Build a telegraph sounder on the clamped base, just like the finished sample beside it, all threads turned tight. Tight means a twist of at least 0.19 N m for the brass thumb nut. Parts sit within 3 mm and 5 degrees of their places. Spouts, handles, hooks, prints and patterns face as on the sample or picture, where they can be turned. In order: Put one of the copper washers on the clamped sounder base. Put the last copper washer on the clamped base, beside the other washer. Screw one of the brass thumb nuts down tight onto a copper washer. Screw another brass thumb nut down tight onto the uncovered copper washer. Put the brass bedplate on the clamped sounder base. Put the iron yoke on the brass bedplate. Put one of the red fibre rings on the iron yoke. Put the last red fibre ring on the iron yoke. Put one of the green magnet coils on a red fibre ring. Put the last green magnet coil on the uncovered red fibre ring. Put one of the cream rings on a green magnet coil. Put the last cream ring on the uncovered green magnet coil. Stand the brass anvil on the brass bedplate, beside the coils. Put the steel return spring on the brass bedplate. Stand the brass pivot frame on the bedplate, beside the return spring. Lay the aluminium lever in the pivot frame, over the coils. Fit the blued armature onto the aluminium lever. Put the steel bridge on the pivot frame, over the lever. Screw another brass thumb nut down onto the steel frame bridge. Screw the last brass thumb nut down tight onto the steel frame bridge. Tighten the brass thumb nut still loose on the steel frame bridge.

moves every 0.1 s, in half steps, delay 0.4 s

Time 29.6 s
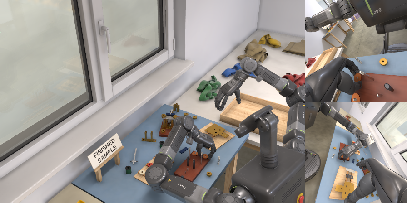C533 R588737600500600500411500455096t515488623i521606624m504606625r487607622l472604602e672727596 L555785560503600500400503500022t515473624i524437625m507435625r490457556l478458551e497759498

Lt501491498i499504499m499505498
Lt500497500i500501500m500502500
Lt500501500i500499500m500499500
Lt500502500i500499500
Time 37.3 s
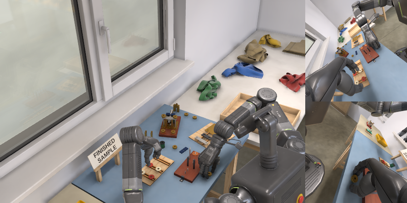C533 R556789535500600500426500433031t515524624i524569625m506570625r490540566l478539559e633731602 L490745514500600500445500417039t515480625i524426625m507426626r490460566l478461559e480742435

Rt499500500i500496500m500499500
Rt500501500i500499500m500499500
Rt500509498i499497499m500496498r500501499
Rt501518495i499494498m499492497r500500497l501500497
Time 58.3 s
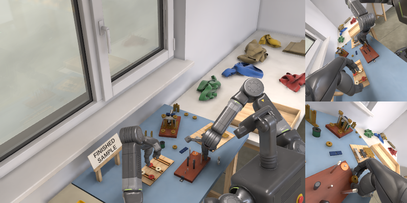C533 R555784561499600501515499599022t513527624i524563625m506563625r490540558l478540552e607704580 L491745514500600500445500417039t515480625i524426625m507426626r490460566l478461559e480742434

Ri500501500m500501500
R504498500500494500500i500502500m500501500r500500503l500500502
R504498500500480500500m500501500r500499504l501499505
R502498499498458501500t501500500m500501500
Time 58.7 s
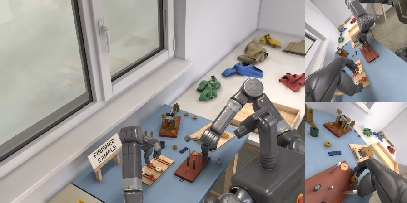C533 R554784561500600501516499599026t514526624i524566625m506566625r490540558l478540552e606704580 L490745514500600500445500417039t515480625i524426625m507426626r490460566l478461559e480742434

R503498501498424501500r500501504l500500503e555500530
R503498501500398500500r500501504l500500502
R504498500500386500500l500500502e601520552
R504500500498384501500r500500502
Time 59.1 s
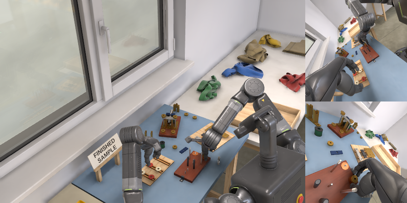C533 R554784561500600500501500600027t514525624i524568625m506567625r490539562l479539556e609704582 L490745514500600500445500417039t515480625i524426625m507426626r490460566l478461559e480742434

R503498501498388501500e611544546
R502498499499392503500l501500501e603536532
R502498499499406503500
R503498501498418501500e556524511
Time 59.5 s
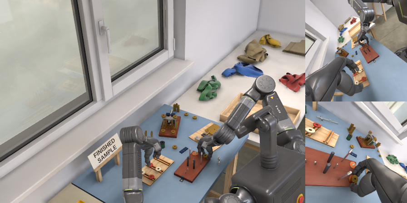C533 R555784561500600500431501572027t515525624i524568625m506568625r490540565l478540559e628708592 L491745514500600500445500417039t515480625i524426625m507426626r490460566l478461559e480742434

R503498501500424500500
R500498500501426502500
R500498500498426501500e510564524
R501498502498430501500t500502500i500499500m500498500e498586529
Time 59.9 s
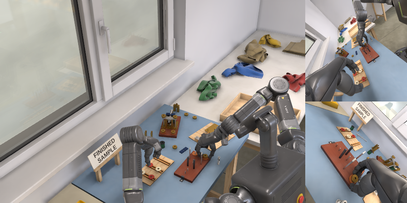C533 R555784560500600500401500510027t515525624i524568625m506568625r490540566l479540559e645714597 L491745514500600500445500417039t515480625i524426625m507426626r490460566l478461559e480742434

R503498501498440501500t500504500i500497500m500496500
R503498501501458502500t500504500
R502496499501490502500t500504500i500497500m500497500
R502498496500522500500t500501500i500501500m501500500
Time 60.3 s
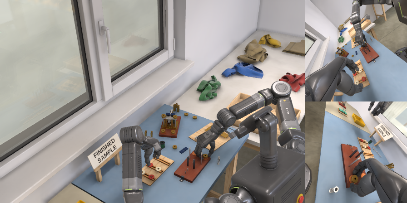C533 R554784561500600499408500460027t515526624i524568625m506567625r490540566l479540559e648725601 L491745514500600500445500417039t515480625i524426625m507426626r490460566l478461559e480742434

R503498498500550500500t501511497i499496499m500496498r500500498l500500499e508456486
R503500498502566499500t503522492i498491497m499491496r500500497l500500497
R502498499500572500500t503522492i499490497m499490496r500500497
R502498499500576500500r500500497l500500497e482448481
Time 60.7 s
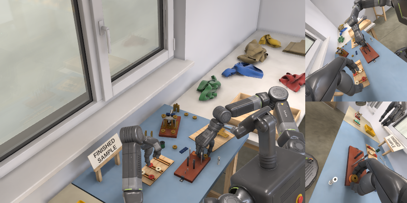C533 R554784561500600499413499451021t515529624i524565625m506564625r490540566l479540560e647729602 L491745514500600500445500417039t515480625i524426625m507426626r490460566l478461559e480742435

R502498499500578500500i499490497m500489496r500500497
R499498498501578502500t503519493m500490496r500500497l501501498e452460482
R499496498501590502500t503518494i498491498r500500497l501501498
R500496500500602500500t503517494i498493498m500492497l500501498e409452468
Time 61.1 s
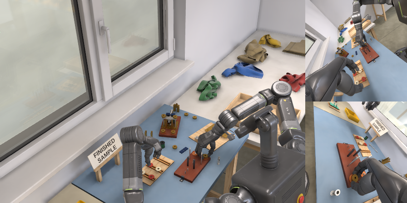C533 R555784561500600499400500499017t515532623i524564624m506563624r490540563l479540556e647718598 L491745514500600500445500417039t515480625i524426625m507426626r490460566l478461559e480742434

R500498500500612500500t503516495m499493497r500501497l500500498
R500496500502614499500t502515495i499494498l500500498e382462447
R500496500502618499500m500494498l500501498e386470442
R501496502502616499500t502513497i500495499m500496499
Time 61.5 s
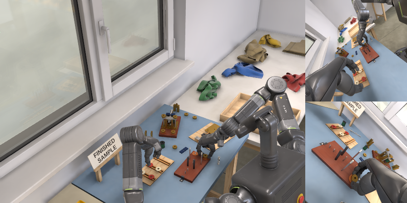C533 R555784561499600499419500559017t515531624i524564625m506562624r490540559l479541553e634709594 L491745514500600500445500417039t515480625i524426625m507426626r490460566l478461559e480742434

R501496502502592499500t501506499i500498500m500498500l500500501
R501496502502560499500t501500500i500501500m500500499r500500501
R503498501499520498500t501500500i499502500m500501500
R503498501499484498500t502500500i500503500m500502500e508496502
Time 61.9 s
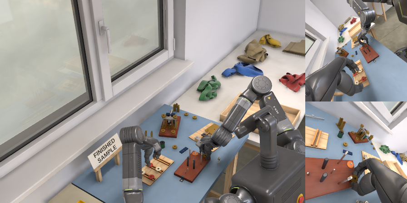C533 R555784560499600500487500599018t514530624i524563624m506562624r491541557l478542551e612703583 L490745514500600500445500417039t515480625i524426625m507426626r490460566l478461559e480742434

R503498501499442498500t502499500i500503500m500502500
R504498500500408500500t502500499i500501500
R504500500498390501500i500499500e592516550
R504500500498386501500i500499500
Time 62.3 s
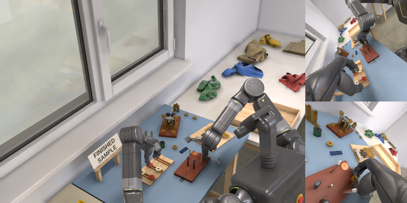C533 R554784561500600501506499600022t513527624i523565625m506563625r491541558l478541552e608703581 L490745514500600500445500417039t515480625i524426625m507426626r490460566l478461559e480742434

R504498500500388500500
R503498498500390500500e606544542
R502498499500398500500e590526523
R502498499498412501500m500501500
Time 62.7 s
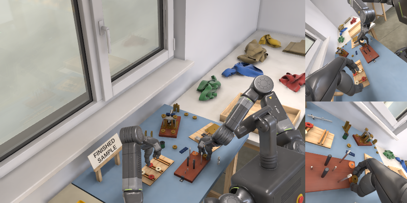C533 R554784561500600500438500579023t516527624i523565625m506565624r491541558l478541553e626706590 L491745514500600500445500417039t515480625i524426625m507426626r490460566l478461559e480742434

R502498499498420501500t499499500r500499501l500499501
R503498501498424501500
R501496502498426501500r500500501e516550519
R500496500499428503500i500501500m500501500r500500502l501500502e504574526
